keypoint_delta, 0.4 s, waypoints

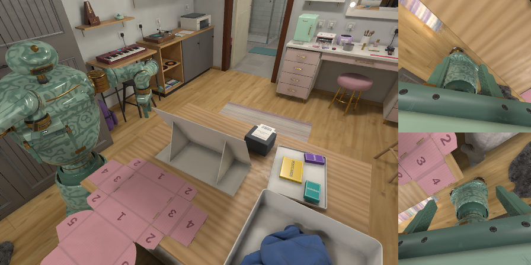R -533 528 560, 3 100 -1, -77 1 -64, 110. L -289 616 953, -1 100 1, -6 1 -100, 53. Base. Camera 727, -1 62 78, 100 2 0

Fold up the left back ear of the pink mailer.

R565532492547488416488510561 L489501477497499553503500445 B500500500
